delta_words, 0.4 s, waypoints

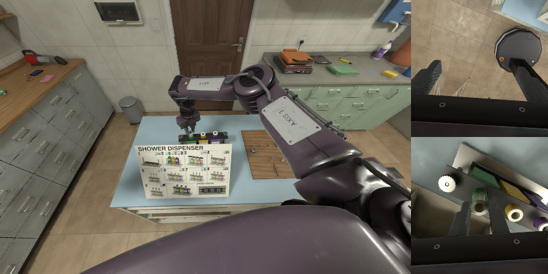R -82 571 483, 0 100 0, 81 0 59, 25. L -540 295 38, 0 100 0, 95 0 30, 110. Base. Head -17 52. Camera 752, 0 79 61, 100 0 0

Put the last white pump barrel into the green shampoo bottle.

R left 1 down 10 away 1 close 24 L right 0 tipaway 0 B500500500 E501500
